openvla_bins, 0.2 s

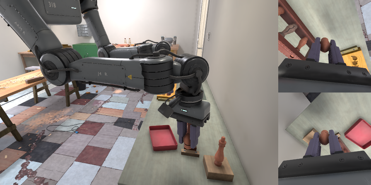R 141 137 465, 10 93 36, -74 -17 64, 25. L 148 -11 819, 18 92 34, -54 -19 82, 25. Base. Camera 1123, -3 -92 -38

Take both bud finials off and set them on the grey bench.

128 147 136 136 194 165 0 124 148 132 142 193 173 1 128 128 128
